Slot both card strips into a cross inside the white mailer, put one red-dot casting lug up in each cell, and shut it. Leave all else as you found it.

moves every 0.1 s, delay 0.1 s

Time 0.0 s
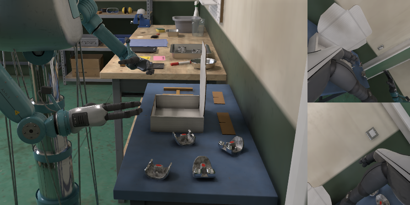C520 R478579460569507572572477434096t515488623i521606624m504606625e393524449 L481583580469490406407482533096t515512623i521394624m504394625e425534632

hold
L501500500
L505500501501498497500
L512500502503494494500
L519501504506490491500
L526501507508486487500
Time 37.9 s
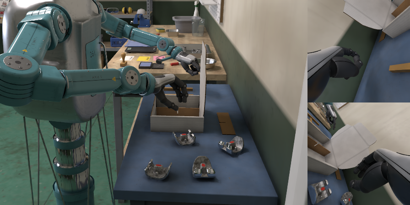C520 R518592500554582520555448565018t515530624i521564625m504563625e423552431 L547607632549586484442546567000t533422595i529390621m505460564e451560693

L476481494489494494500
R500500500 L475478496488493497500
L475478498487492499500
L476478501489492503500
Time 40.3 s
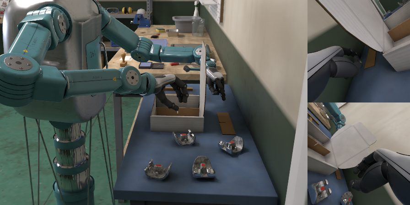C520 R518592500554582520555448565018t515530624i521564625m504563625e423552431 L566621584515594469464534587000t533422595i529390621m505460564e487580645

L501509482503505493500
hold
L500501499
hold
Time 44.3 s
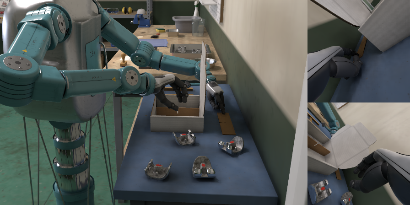C520 R518592500554582520555448565018t515530624i521564625m504563625e423552431 L567634585520592466472539588000t533421594i530385620m505460564e487583639

hold
Lt500501501i498511504
Li498511504
Rt514506500i501511502m500505502 Li498512504
Rt538523491i502538498m500529505 Lt500501501i498513504
Rt548541476i504561486m500560498 Li498514504
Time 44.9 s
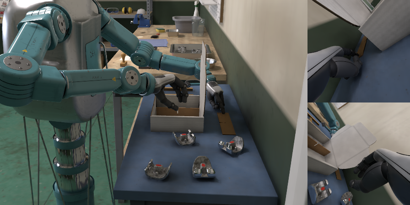C520 R518592500554582520555448565021t524533625i522571627m504567627e423552431 L567634585520592466472539588000t532422594i529386620m505460564e487583639

Rt534553462i504563472m500570484 Li498515504
Rt503554456i503536479m501556474 Li498515505
Rt491535471i501516487 Lt500500499
Rt493513488i501506494m500508493 Li498515505
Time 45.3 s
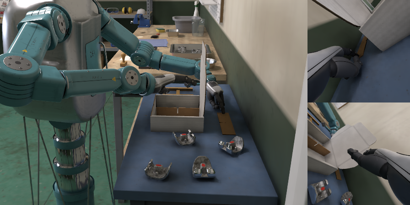C520 R518592500554582520555448565032t566595580i526637604m504645611e423552431 L567634585520592466472539588000t532422595i529388620m505460564e487583639

Rt498500501i501500500m500491507
Rt496491511i502490509m500448522 Li499516504
Rt488486517i502476518m501404498
Rt478482515i502480514m501407451
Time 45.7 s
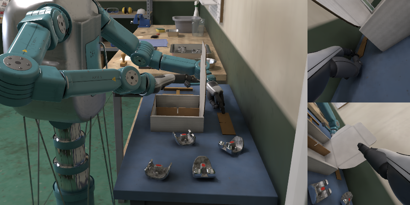C520 R518592500554582520555448565013t558596582i528634607m505614626e423552431 L567633585521592465472540587000t532422594i529389621m505460564e487583639

Rt478486508i501481511m500447441
Ri500491505
Ri500493503 Li498515504
Rt498497502i500497501m500501494
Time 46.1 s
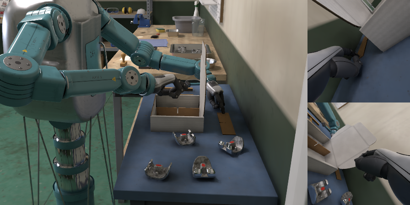C520 R518592500554582520555448565000t534580594i529612621m505539569e423552431 L568633585521591465472540587000t532422594i529390621m505460564e487583639

R503502500500501500500t499498501 L500506503
R513511498500506501500m500501497 L500500504504499501500
R525522496501511502500 L500493504505499502500
R537531496504514506500 L499488504505498503500
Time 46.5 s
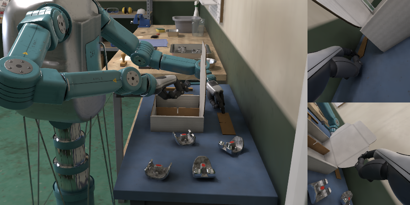C520 R521595500554582517559448562000t533578595i529610621m505540564e425562434 L567632586520592467471538588000t532422594i528395623m505460564e487583641

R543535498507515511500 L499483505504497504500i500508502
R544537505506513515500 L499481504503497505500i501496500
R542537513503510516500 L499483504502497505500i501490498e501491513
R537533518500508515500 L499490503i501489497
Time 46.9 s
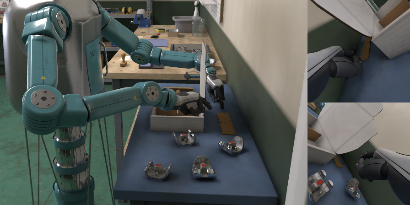C520 R538610500542589514578456545000t533578595i529610621m505540564e440579447 L567625588516595473465531588000t532422594i528401625m505460564e487580646

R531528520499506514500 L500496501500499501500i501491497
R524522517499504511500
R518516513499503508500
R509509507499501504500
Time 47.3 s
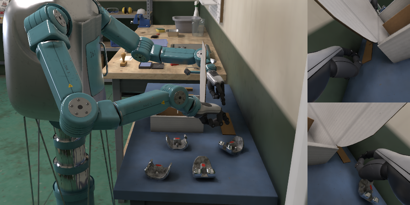C520 R550622507526596511588472538000t533578595i529610621m505540564e454584459 L567624588515595473463530588000t532422594i529391622m505460564e487580647

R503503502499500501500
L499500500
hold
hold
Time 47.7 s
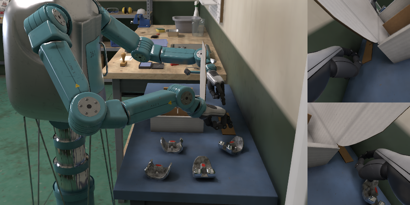C520 R551623508524597510589474538000t533578595i529610621m505540564e455585460 L566624588515595473464530588000t532422594i529390622m505460564e487580647

R501511501
R502521503
R502523503
R501517503
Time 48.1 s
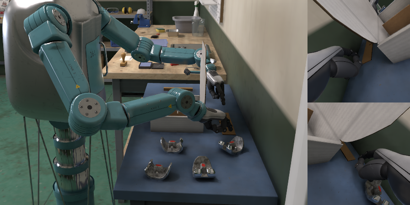C520 R552629509524597510589474538000t533578595i529610621m505540564e455587462 L566624588515595473463530588000t532422594i529390622m505460564e487580647

R501509506501498501500
R503503512502495502500
R505501516504491505500
R507501516505488507500
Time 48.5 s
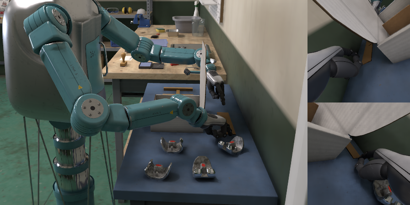C520 R553632513521597514587475542000t533578595i529611621m505540564e459585464 L566624588515595473463530588000t532422594i529390622m505460564e487580647

R508501515506485507500
R508501516506484507500
R508501517506485505500i500498501
R508501518505486503500
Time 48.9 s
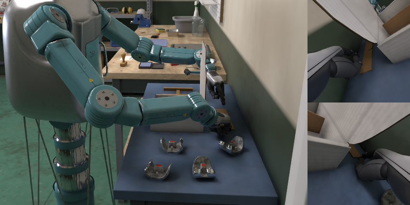C520 R556632520508596525579479558000t533578595i529611621m505540564e469581470 L566624588515595473463530588000t532422594i529390622m505460564e487580647

R508501517503486499500
R508502517501487496500
R508502516500488495500
R508502516500488495500i500499500
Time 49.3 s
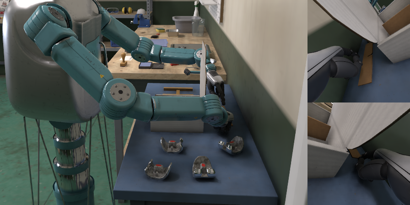C520 R559633527504595531565474571000t533578595i529610622m505540564e476579480 L566624588515595473463530588000t532422594i529390622m505460564e487580647

R507502515500489494500
R506501512500491495500
R503497500
R500490486499502501500
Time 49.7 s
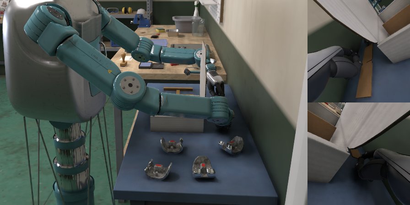C520 R562633533507594532552469579000t533578595i529609621m505540564e481577487 L566624588515595473463530588000t532422594i529390622m505460564e487580647

R495483472498512506500
R490477464498520509500i500501500
R485473458498525506500e468497440
R483472455497525500500
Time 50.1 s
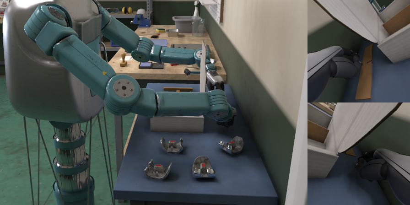C520 R559625520505596528570476568000t533578595i529610621m505540564e471577468 L566624588515595473464531588000t532422594i529390622m505460564e487580647

R481471454499523492500
R483469455500520484500
R488470457502516480500
R492472461504513479500
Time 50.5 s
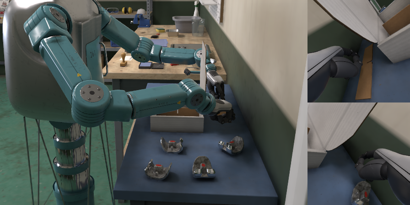C520 R552612500528594521583465543000t533578595i529610621m505540564e451574448 L566624588515595473464531588000t532422594i529390622m505460564e487580647

R495477467504511481500
R496482474504509485500
R498490485502506492500
hold
